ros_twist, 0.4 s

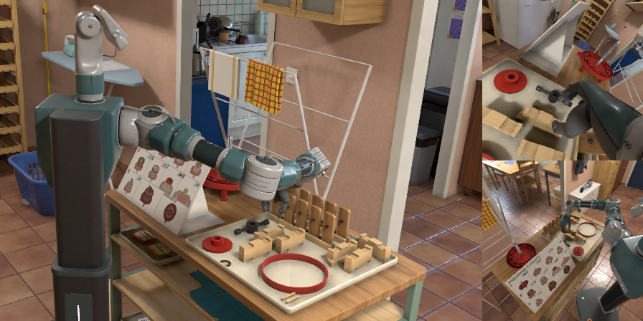R 214 -532 108, -11 16 -98, 78 62 1, 43, tips 15 18 124, 24 75 126, 6 76 125, -9 40 66, -21 39 59. Base. Camera -1501 -371 903, 94 -3 -35, -1 -100 5

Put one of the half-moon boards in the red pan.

twist: {linear: {x: -0.016, y: -0.011, z: -0.058}, angular: {x: 0.00, y: 0.01, z: 0.01}}
gripper: {position: 0.042}
thumb: {thumb_x: 0.000, thumb_y: 0.000, thumb_z: 0.000}
index: {index_x: 0.000, index_y: 0.000, index_z: 0.000}
middle: {middle_x: 0.000, middle_y: 0.000, middle_z: 0.000}
ring: {ring_x: 0.000, ring_y: 0.000, ring_z: 0.000}
little: {little_x: 0.000, little_y: 0.000, little_z: 0.000}
cmd_vel: {linear: {x: 0.000, y: 0.000}, angular: {z: 0.000}}
